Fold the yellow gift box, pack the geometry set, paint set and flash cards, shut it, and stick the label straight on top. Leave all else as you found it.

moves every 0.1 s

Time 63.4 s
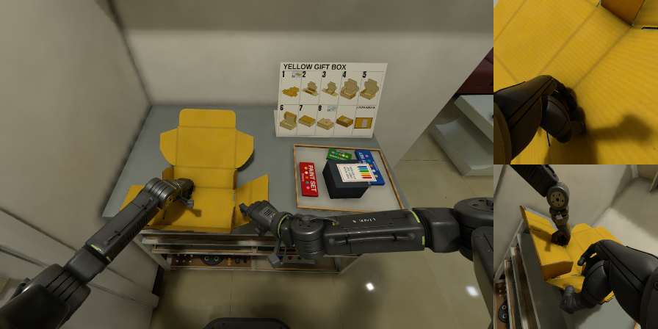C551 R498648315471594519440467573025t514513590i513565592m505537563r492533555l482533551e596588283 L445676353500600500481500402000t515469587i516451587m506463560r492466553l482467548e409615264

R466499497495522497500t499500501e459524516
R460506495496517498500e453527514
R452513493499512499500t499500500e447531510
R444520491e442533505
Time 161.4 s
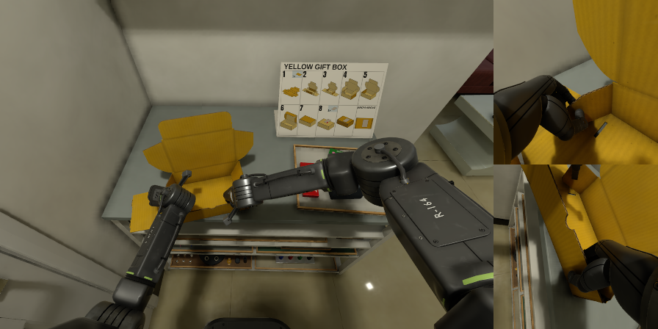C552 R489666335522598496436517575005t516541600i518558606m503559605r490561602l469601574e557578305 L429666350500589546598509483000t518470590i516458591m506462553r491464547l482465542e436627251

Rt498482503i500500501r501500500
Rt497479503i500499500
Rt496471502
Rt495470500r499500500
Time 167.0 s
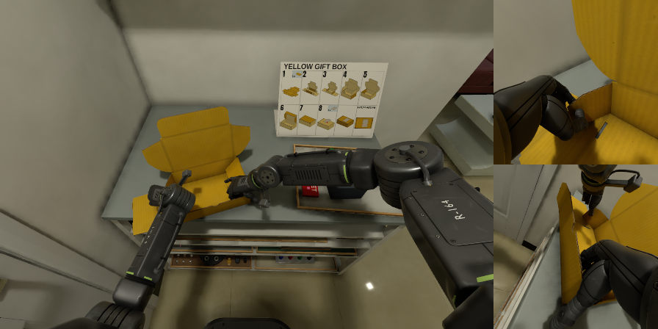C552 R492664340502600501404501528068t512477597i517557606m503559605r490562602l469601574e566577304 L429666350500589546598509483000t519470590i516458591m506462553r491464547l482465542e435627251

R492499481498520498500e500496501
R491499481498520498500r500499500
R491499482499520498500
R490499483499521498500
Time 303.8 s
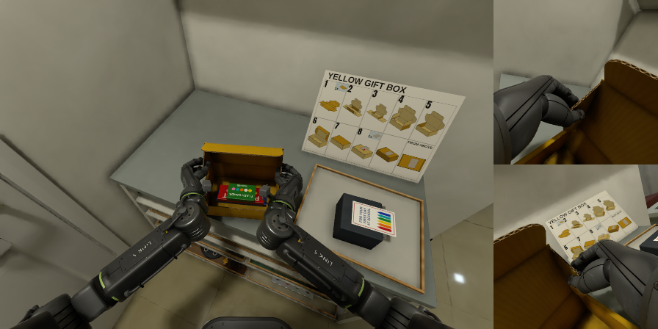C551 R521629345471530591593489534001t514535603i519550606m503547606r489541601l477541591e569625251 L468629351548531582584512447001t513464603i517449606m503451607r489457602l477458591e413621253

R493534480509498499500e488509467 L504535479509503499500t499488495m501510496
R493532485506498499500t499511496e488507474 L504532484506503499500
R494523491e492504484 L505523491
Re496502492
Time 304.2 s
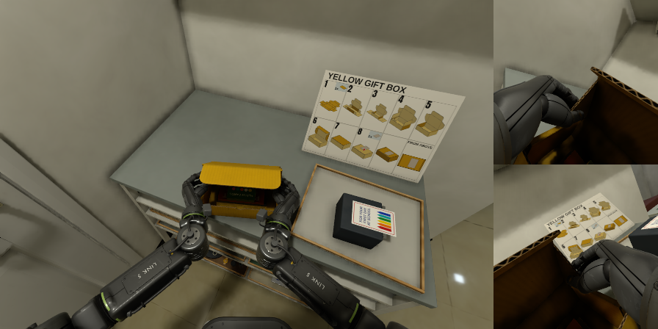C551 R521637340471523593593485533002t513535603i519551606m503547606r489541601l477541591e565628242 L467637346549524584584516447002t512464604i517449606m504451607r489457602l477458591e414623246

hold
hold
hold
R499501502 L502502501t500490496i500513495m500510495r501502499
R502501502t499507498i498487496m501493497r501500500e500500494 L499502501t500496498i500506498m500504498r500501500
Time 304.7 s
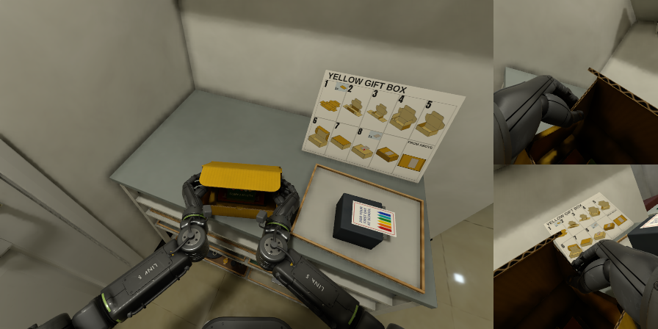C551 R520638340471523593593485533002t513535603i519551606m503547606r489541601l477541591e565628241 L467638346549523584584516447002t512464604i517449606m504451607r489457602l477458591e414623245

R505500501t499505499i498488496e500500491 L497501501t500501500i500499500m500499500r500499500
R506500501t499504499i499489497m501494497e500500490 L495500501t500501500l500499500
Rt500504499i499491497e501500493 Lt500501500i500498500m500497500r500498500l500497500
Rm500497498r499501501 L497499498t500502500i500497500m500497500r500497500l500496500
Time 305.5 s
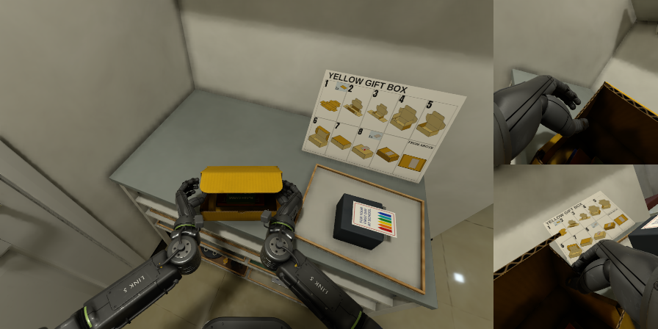C552 R522638339470524592593485534001t513531605i517545604m504543604r489542602l477541591e564628237 L464637338550525583583514446026t513479604i517440606m503441606r489444603l477444592e408621239

L490486452499504506500r501490500l500489500e470482472
L489479454497507511500t500503501e463475476
L492473461496510516500t500498501e461471485
Rr500499500 L498470471496511518500t500496501e467474495
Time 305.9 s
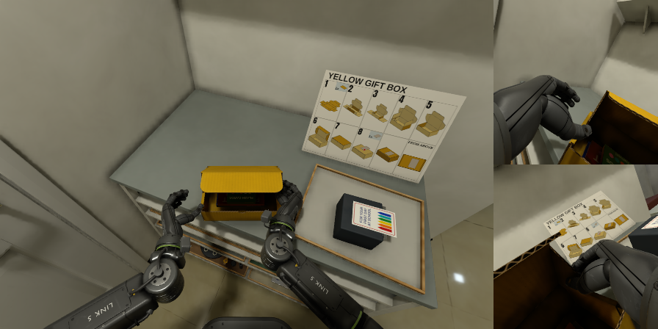C552 R522638340469524592593485535001t513531604i517545605m504544605r489541602l477541591e565628237 L461632323552532579578521440042t512489604i518434605m503435606r490435603l477433592e397614231

L507469484496511520500i500501500e477480507
L514469494496511520500
L517469499496512520500
L518469501495512519500
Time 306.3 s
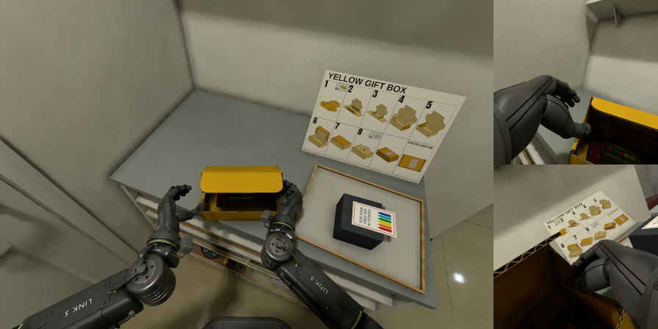C552 R522638340469524592593485535001t513531604i517545605m504544605r489540602l477541591e565628237 L464622319552548570563534430039t512486605i518435605m503434606r490434603l477433592e391608235

L518469501495512519500
L520471502495511519500
L527474506496512520500
L536477509495512520500
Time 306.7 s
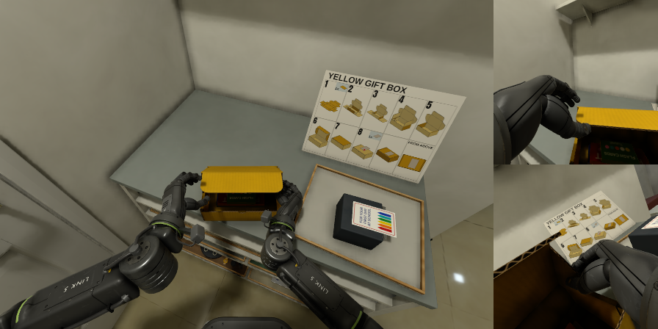C552 R523638340469524592593485535001t513531604i517545605m504544605r489540602l477541591e565628237 L472612321547565559542542420039t512486605i518435605m503434606r490434603l477433592e392608244

L548481513495512520500e549529542
L557484517495511520500e570537538
L563487519495511520500e586538532
L565487520495512519500e603536519
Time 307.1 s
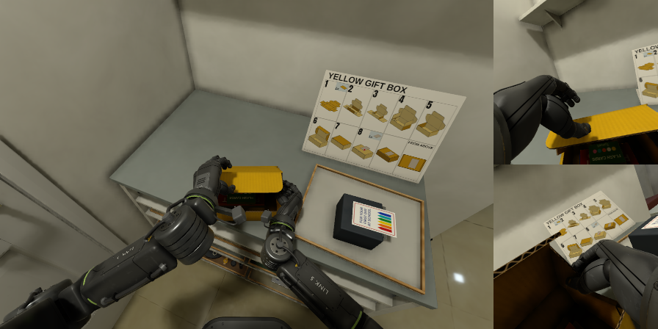C552 R522638339469524592593485535001t513531604i517545605m504544605r489540602l477541591e565628237 L490608326538578550522545413039t512486605i518435605m503434606r490434603l477433592e412618258

L566488521495512519500e618530502
L562492520496511518500e620520489
L546511517497508514500e582510482
L527531512
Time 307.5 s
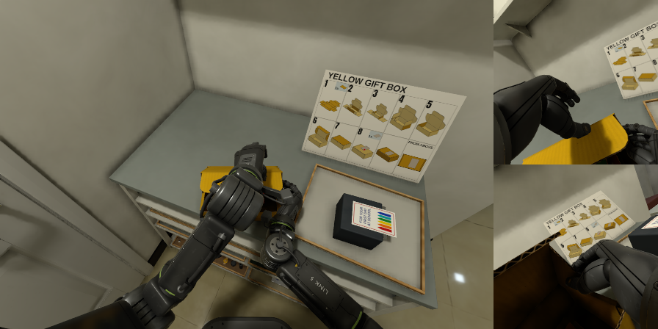C552 R522638339469524592593485535001t513531604i517545605m504544605r489540602l477541591e564628237 L508607332527587541502542409039t512486605i518435605m503434606r490434603l477433592e447626257

Rt498505498i500497499r500499500 L510532506
L501521502500500501500
hold
hold
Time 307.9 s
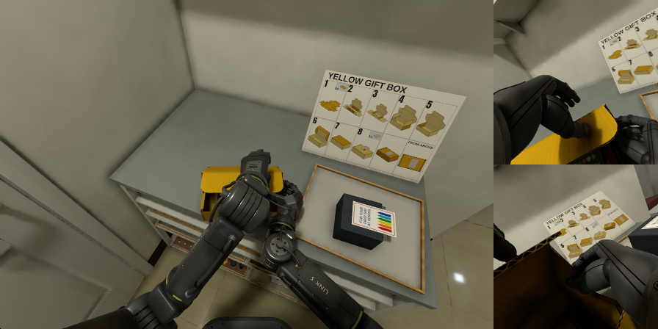C552 R523638339469524592593485535001t513532604i518546605m504544605r489540602l477541591e564628237 L510614334526588541501542409039t512486605i518435605m503434606r490434603l477433592e450627253

hold
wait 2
L499501500
R498500500
hold
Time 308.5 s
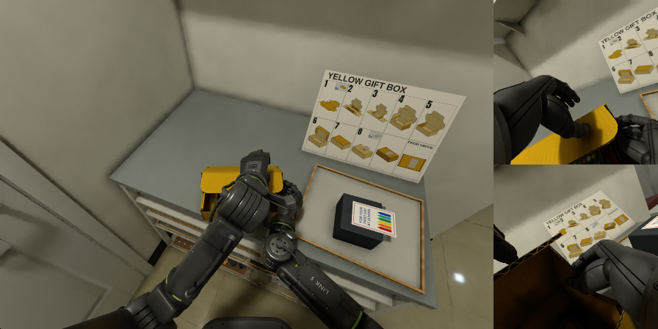C552 R522638339469524592593485535001t513532604i518546605m504544605r489540602l477541591e564628237 L510615334526588541501542409039t513486605i518435605m503434606r490434603l477433592e449627253

L499500500
hold
hold
Rt499509497i500494498m500498499r501499499 L500500498501501500500t500507499i500494500m500495499r500495500l500494500
Rt500517493i499490496m500496498r501498499 L502501497501502500500t500508499r500494500l501496500
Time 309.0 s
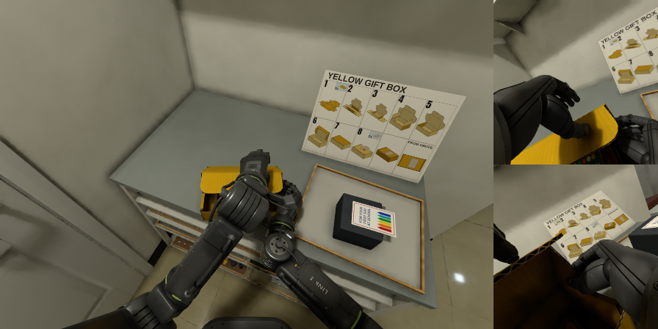C552 R522638340469524592593485535000t513532604i518546605m504544605r490540602l477541591e564628237 L510615334526587541500542409043t513488604i518432605m503432605r490432603l476430592e449627253

Rt500521491i499487495m500495497r501497498 L503501495t500509499m500495500l501497500
Rr501496498 L503504495500502500500t500508500i500498500l500498500
L502513498
L501523502
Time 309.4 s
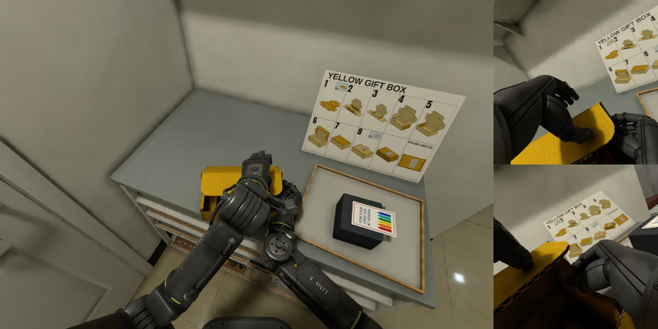C552 R522638340469524592593485534000t513533604i518545605m504543604r490540602l477541591e564628237 L511617333527587541498543410053t512494604i518429605m503429605r490429603l477427592e448627252

Rr500497498 L500529509
L499530516e486499507
L499525523t501502500e483495520
L498520527t500500501e482492528
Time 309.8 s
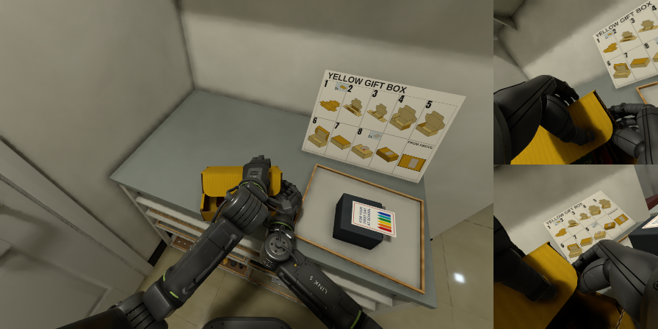C552 R522638340470524592593485534000t512533604i518545605m504543604r489540601l477541591e564628237 L511626338527588540498542409056t514497604i518429605m503429605r490429603l477426592e445627254

L498512522t500498501e488493522
L499505511t499496501e492496512
L499496496t499494500e492498505
L500489484t498493500e493501499
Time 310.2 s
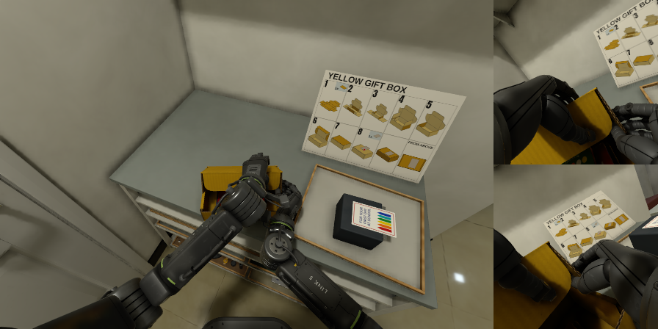C552 R522638340470524592593485534000t513533604i518545605m504543604r489540601l477541591e564628237 L511628341527588540498542409056t514497605i518429605m503429605r490429603l477426592e442625259

L500484476t498493500
L500482475t498493500
L500487481t498493500
Lt499494500
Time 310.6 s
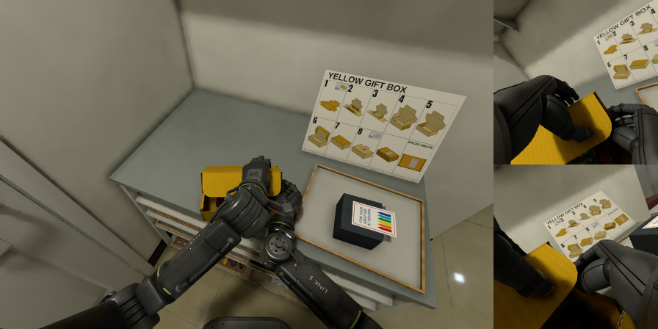C552 R522638340470524592593485534000t513533604i518545605m504543604r489540601l477541591e564628237 L511623335527587541499542409051t512492605i518429605m503429605r490429603l477426592e441626257

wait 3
Lt500499500
hold
L500499499
Lt500500499
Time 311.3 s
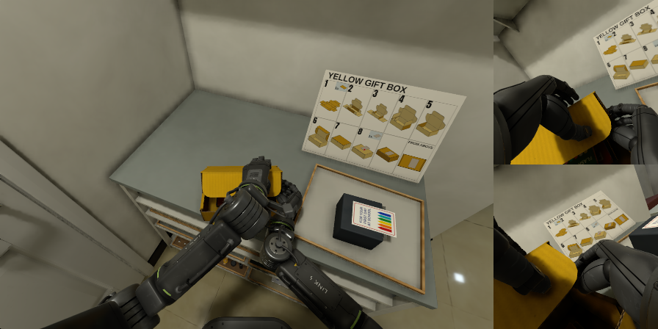C552 R522638340470524592593485534000t513533604i518545605m504543604r489539601l477541591e564628237 L511623334527587540498542409049t512490605i518429605m503429605r490429603l477426592e441626257

hold
Lt500501500
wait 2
Rt499510496i499493497m500498499r501499500
Rt501500500i500499500m500499500r500499500 Lt501501500
Rt500499500i500501500m500501500r500501500l500501500
Rt500499500i500502500m500502500r500502500l500502500
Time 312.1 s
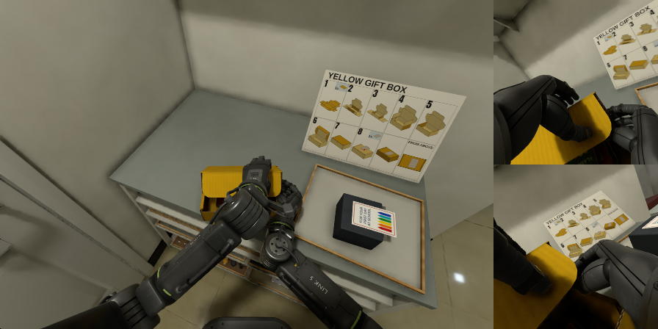C552 R522638340470524592593485534001t513532604i518546606m503544604r489540602l477541591e564628237 L511622334527587541498542409050t512492604i518429605m503429605r490429603l477426592e441626257

Rt499499500i500502500m500503500r500503500l500503500 Lt501501500
Rt499498500i500503500m500503500r500503500l500504500
Rt500492500i500510500m500509501r499512500l499510500
R500499499t500490500i500511500m500512501r500516501l499514500
Ri500508500r500513500l499511501
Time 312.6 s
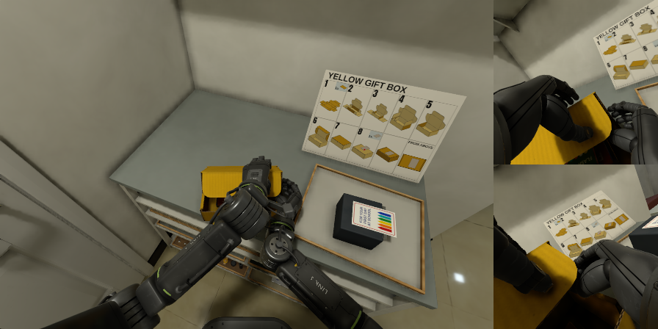C552 R522638340469524592593485535013t513527604i518553606m503551605r489548602l477549591e564628237 L511622334527587541498542409051t513492604i518429605m503429605r490429603l477426592e441626257

Rt500495500r501508500l500509500 Lt500501501
Rm500502500
hold
Lt499500500
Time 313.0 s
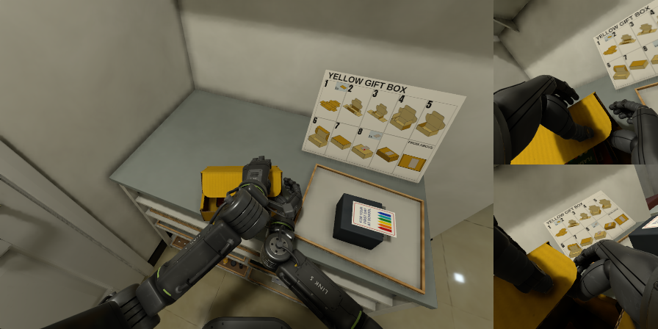C552 R522638340469524592593485535026t513520604i518559606m503558605r490559602l477561592e564628237 L511622334527587541498542409052t513493605i518429605m503429605r490429603l477426592e441626257

hold
R501498487
R502496465 Lt499500499
R509494451500497499500
R518492451500493496500 L500499499t499499499
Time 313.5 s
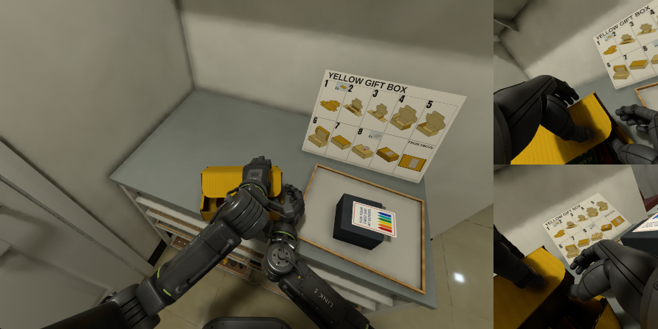C552 R523637331469524592592485535026t513520604i518559606m503559605r490559602l477561592e567627230 L511622334527587540498542409052t513493604i518429605m503429605r490429603l477426592e441626257

R528491462499488493500
R536491474499484490500e568469484
R537492489499481488500e569464497 Lt499499500
R532495504499480487500e561464511
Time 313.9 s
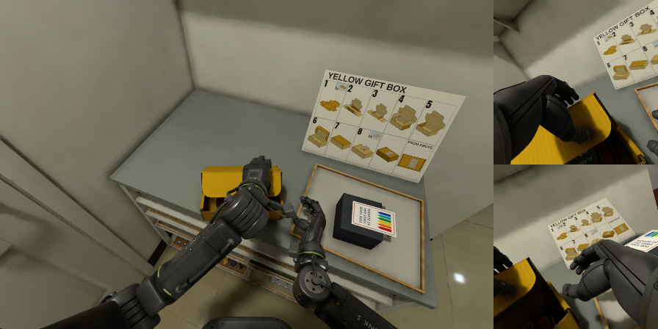C552 R533634321457529585583477550026t513520604i518559606m503559605r490559602l477561591e587619223 L511622334527587541498542409052t513494604i518429605m503429605r490429603l477426592e441626257

R525497517498480487500
R521498525498480487500 Lt499498501
R519499527498480487500
R519499527498480487500
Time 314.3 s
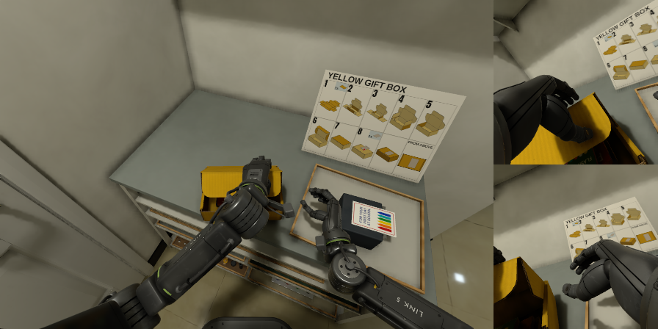C552 R540634327443538573565467568026t513520604i518559606m503559605r490559602l477561591e602608230 L511622334527587540498542409052t512493605i518429605m503429605r490429603l477426592e441626257

R520499527498480487500 Lt500498500
R520499527498480487500
R515501529498480487500e511485519 Lt500498500
R506504532497480487500e501496522 Lt500498500
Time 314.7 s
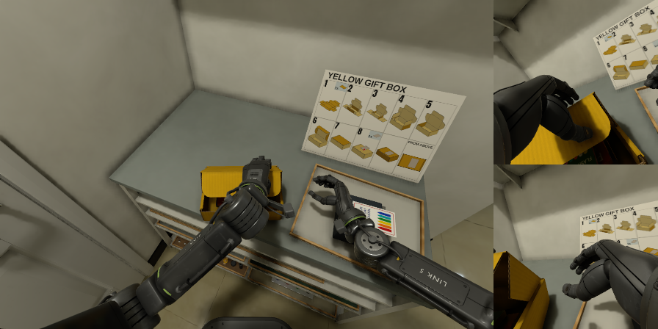C552 R546635335435548559545461580026t513520604i518559606m503559605r490559602l477561591e609600237 L511622334527587541498542409051t512493605i518429605m503429605r490429603l477426592e441626257

R498506536497480487500e495501530
R493506538498479487500
R491506539498479487500 Lt501498500
R490507540498480487500
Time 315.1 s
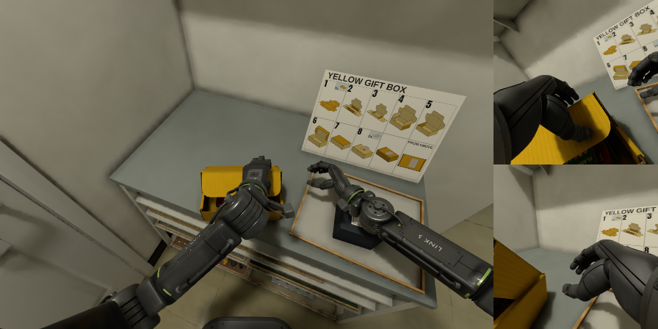C552 R545638348431560539515459590026t513520604i518559606m503559605r490559602l477561591e607600249 L511622334527587541498542409051t512492605i518429605m503429605r490429603l477426592e441626257

R491507540498480486500
R491507540498480486500
R487508539498480486500
R482511539498480487500
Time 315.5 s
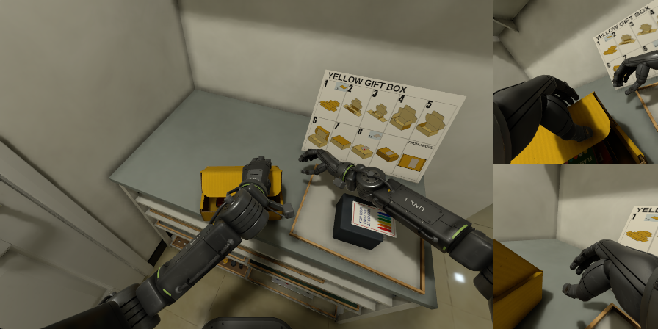C552 R543640359433570524491460591026t513520604i518559606m503559605r490559602l477561591e603597266 L511622334527587541498542409051t512492605i518429605m503429605r490429603l477426592e441626257

R472516538498481487500
R460521537498482487500
R448523527499486490500 Lt501499499
R439523511
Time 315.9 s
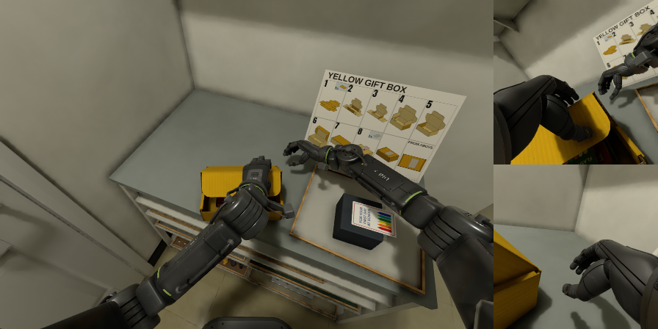C552 R531648373440580506463466587026t513520604i518559606m503559605r490559602l477561591e586597284 L511622334527587540498542409051t513492605i518429605m503429605r490429603l477426592e441626257

R446518499
R465510494500500498500 Lt500499500
hold
R496500498
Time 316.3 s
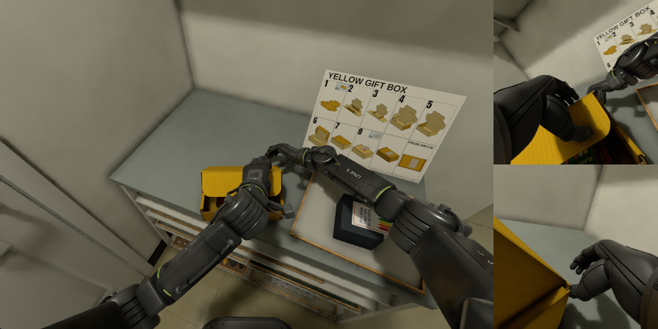C552 R518652373442582504460467586026t513520604i518559606m503559605r490559602l477561591e578599287 L511622334527587541498542409050t513492604i518429605m503429605r490429603l477426592e441626257

Lt500500501
hold
Rt500503500i500496500m500497500r500498500l500497500 L499501500t500501501
R500499496t500509500i500494500m500492500r500492500l500491500 L499508504
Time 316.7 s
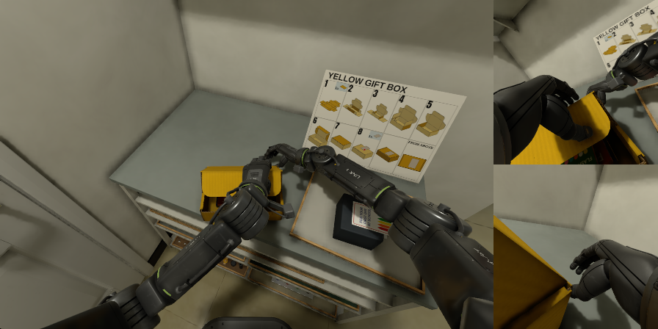C552 R518653373443582505460467586025t513520604i518558606m503558605r490559602l477560592e578599287 L511622334527587540498542409050t513491605i518429605m503429605r490429603l477426592e441626257

R500499493t500508500i500494500m500490500r500490500l500495500 L500515508
R500499490t500504500i500493500m500495500r500495500l500495500 L500522508
R499499490t500504500m500496500r500496500l500496500 L500525506
Rt501504499i500496499 L499526500
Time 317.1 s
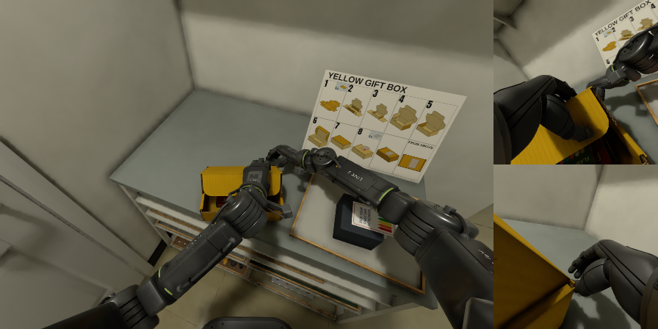C552 R518653371443582505460467586008t512529604i518550606m503550605r490551602l477553592e580598286 L511628336527588540498542409052t513493605i518429605m503428605r490428603l477426592e440626256

Rt503518493i499490496m500494498 L499526494t500495500i500504500m500502500r500504500l500505500
Rt505529485i499483492m500491496 L499525489t500493500i500505500r500501500l500506500
R499499498t501495502i500502501m500501500 L499524487i500504500
Rt501488505 L500518490m500502500l500502500
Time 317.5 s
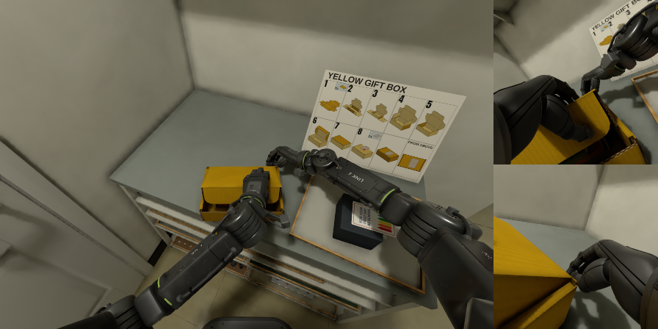C552 R518653370443582505460467586000t512543599i520543603m503545604r490549602l477551592e581599286 L511635334527587541498543410050t513493605i518431605m503429605r490429602l477432592e439628252

R499500499t501483506i498505502 L500511495m500503500l500501500
Rt502486504
hold
Rt503492502i499500500
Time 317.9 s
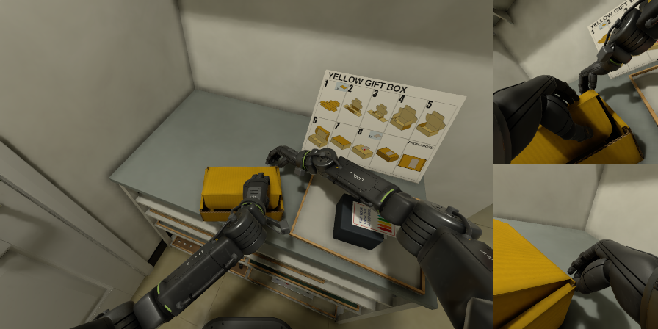C552 R518652370443582504460468586007t511528606i518548605m503548605r490549602l477551592e581598286 L511639333527587541498543410050t513493605i518432605m504429605r490429602l477433592e439628250

Rt503494501
L500501498497501501500t500496500i500501500m500501500e497498506
Rt504496500 L500502496494502503500t500499500i500499500m500499500
Rt504497500 L501503494491502505500t500501500r500499500l500499500
L501504493489503507500t500501500i500498500m500499500r500498500l500498500
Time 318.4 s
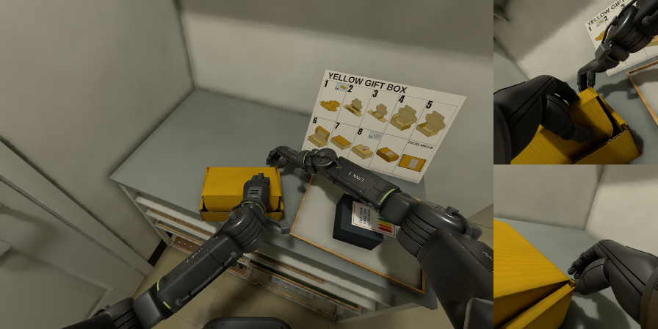C552 R518653370443582504460468586009t513527605i517548605m503548605r490549602l477551592e581599286 L511639332525590537496539408054t513496605i518431605m504427605r490428602l477433592e438627251

Rt502498500 L502503492489503507500t500501500i500498500m500498500r500497500l500497500
Rt502499500 L502503491488503507500t500501500i500497500m500498500r500497500l500496500
Rt501501500 L501507490488502508500t500508500i500487500m500492500r500491500l500488498
L500513489489502510500t500514498i500481498m500486500r500486500l500484495
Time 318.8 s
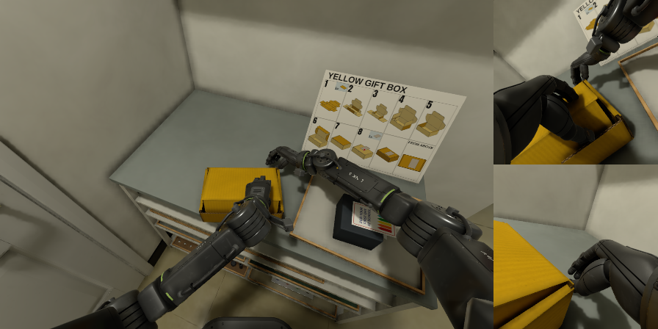C552 R518653370443582504460468586009t514526605i517548605m503548605r490549602l477551592e581599285 L511641329518595524491526404062t513498605i518425605m503421605r490423603l477426592e441627254

Rt500502500 L499517489491501510500i500482497m500484499r500490500l500486494
Rt500502499 L498519491494501507500i500490498m500488500r500492499
Rt500502499 L498516494i500499500m500494500
Rt500502499 Lr499498500
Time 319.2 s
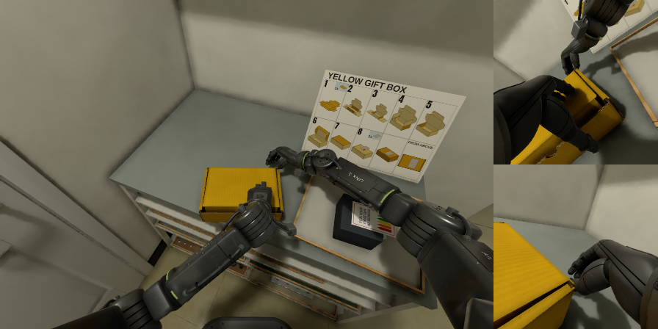C552 R518653370443582504460467586007t514529604i517548605m503548605r490549602l477551592e581599286 L511647326509598517488518402081t513510603i518408603m504404604r490410602l477414587e442627255

Lm500501501r499499500l499498499
Rt499501500 L499502499m500503501
Li500501501m500505501r500501500
Rt499501500 Lm500506501
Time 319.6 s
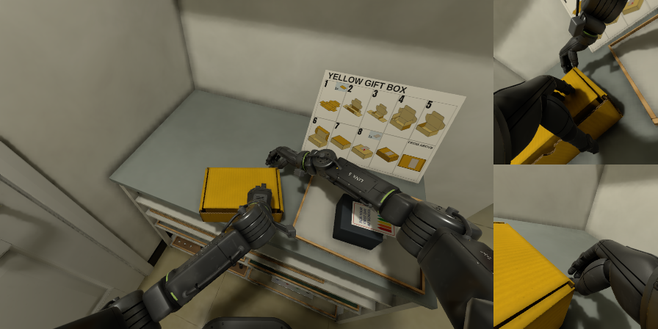C552 R518653370443582505460467586005t513530604i517548605m503548605r490549602l477551592e581599286 L511648325509598517487518402081t513510603i518410604m504403604r489409602l476412586e442627254

Li500502501m499507502
Lm499509502
Lm499510502
Lm499510502
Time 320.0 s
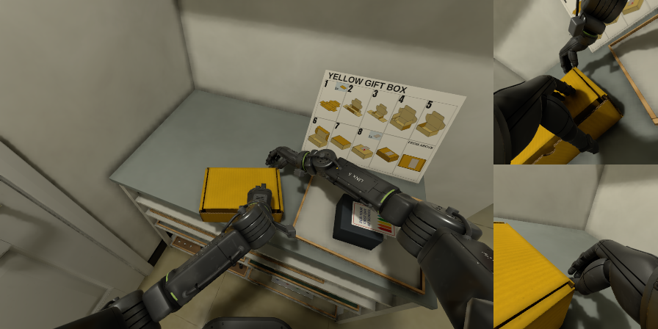C552 R518653370443582505460467586005t513531604i517548605m503548605r490549602l477551592e581599285 L511648325509598517487518402081t513510603i518411604m503406604r489410602l476412586e442627254

Rt500499500 Lm500511502
hold
Li500499500m500510502
Lm500509501
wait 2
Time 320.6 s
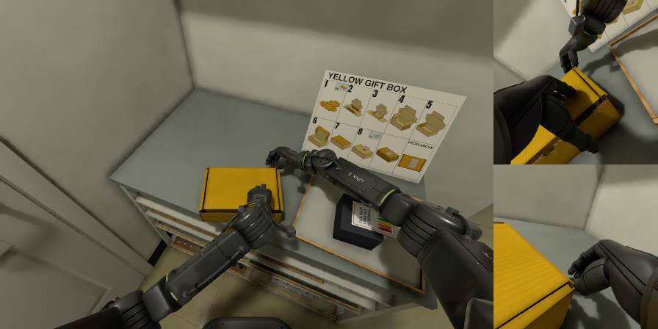C552 R518653370443582505460467586006t512530604i517548605m503548605r490549602l477551592e581599286 L511648325509598517487518402081t513510603i518412605m503411605r489410602l476412586e442627254

hold
hold
hold
hold
hold
Lm500506502
hold
hold
L500501499
hold
Lm500505501
hold
hold
hold
Lm500504500
hold
hold
hold
Lm500504501
hold
hold
Lm500503501
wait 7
Lm501503501
hold
hold
hold
Lm500502501
hold
hold
hold
hold
hold
hold
Lm501502500
hold
hold
hold
hold
Lm500501501
hold
hold
hold
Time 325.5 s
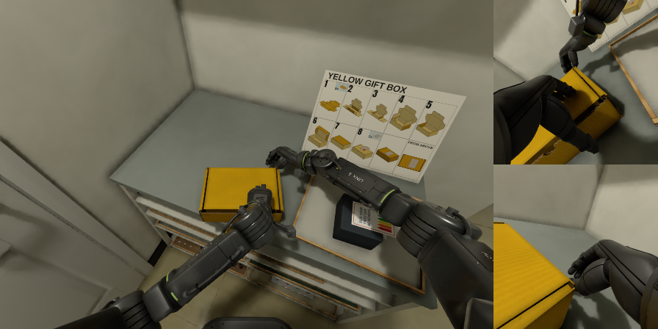C552 R518653370443582505460467586006t512530604i517548605m503548605r490549602l477551592e581599286 L511648325509598517488518402081t513510603i518412605m504411605r489410602l476412586e442627254

hold
hold
hold
hold
hold
Lm501501500
hold
hold
hold
hold
hold
hold
hold
hold
Lm500501501
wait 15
Lm501500500
hold
R501497501t500497500i500504500m500504500r500503500l500503500 L499501500500501500500
R507487512t500491500i500509500m500509500r500509500l500508500 L495499499505504499500
R515475522t500486500i500514500m500514500r500509500l500514500 L491497497510507498500
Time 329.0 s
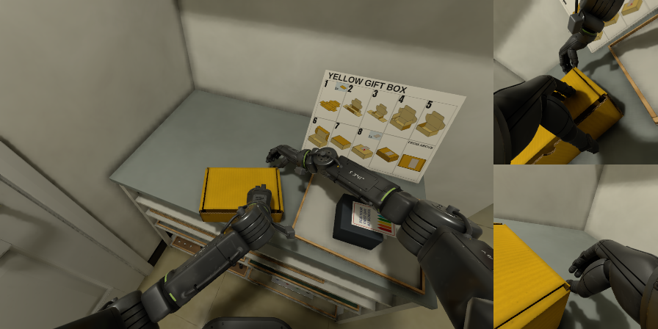C552 R519651372443582504460467586016t512525604i517554605m503554605r490554602l477556592e581598286 L510648325509598519486520403081t513510603i518412605m504410605r489410602l476412586e441627254

R520458521t500483500i500517500m500516500r500513500l499516500e509480510 L487495496515510497500
R523446510501500500500t500484500i500516500m500516500r500515500l500516500 L484495495516510496500m499500500
R530449490505500499500r500513500 L473497501512508497500e457494494
R538461472510500498500m500505500 L461500508507505498500
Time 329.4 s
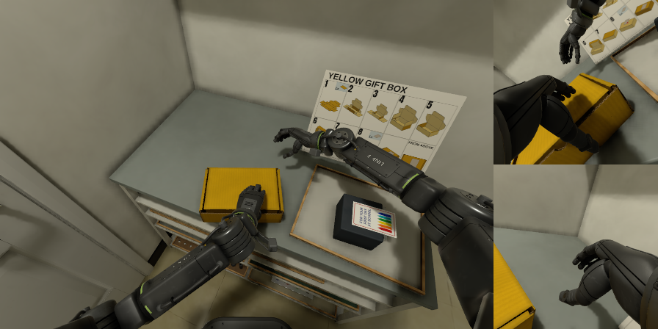C552 R528635374443582507460465585051t512508604i517571606m503571605r490570602l476574592e588591287 L504646325516593533477536410081t513510603i518412605m503410605r489410602l476412586e430627250

R544475459514499496500 L451502516
R547483452516499496500 L448503519
R548486450516499496500r500501500 L461502521
R549487449517499496500 L476501522
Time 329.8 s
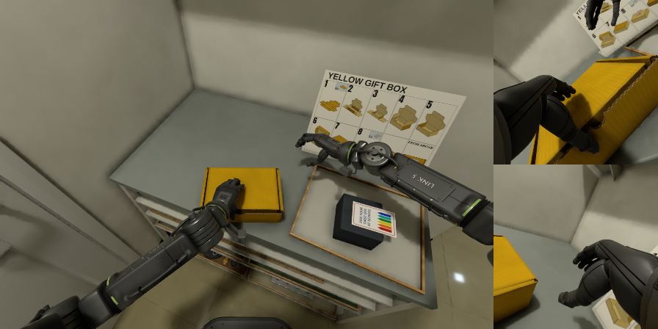C552 R544629360447582522458453578053t512506604i517572605m503572605r490572602l477574592e607587271 L489647332517593534476537410081t513511603i518412605m503410605r489410602l476412586e415622251

R549487449517499495500 L489500523
R549488449517499495500 L493497521
R549490450516498495500 L490481508e489492512
R550492451515496494500 L484463496
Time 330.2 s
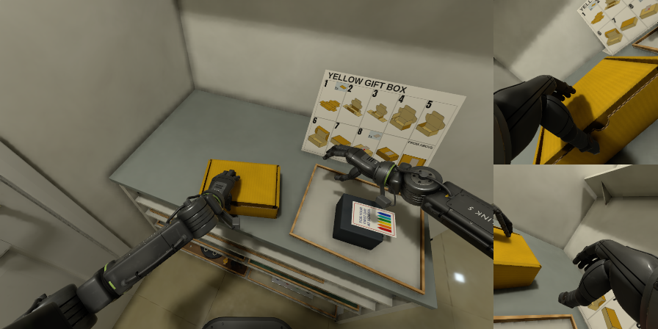C552 R560625344452580537454441567053t512506604i517572605m503572605r490573602l477574592e616586248 L486644338517593534476537410081t513511603i518412605m503410605r489410602l476412586e414620255

R552498453511491492500 L480454495500502501500
R553503454507486489500e509487461 L479457504498505502500
R554508456504483488500e508483472 L483471514496511504500
R555510458503482487500 L487483520494515506500
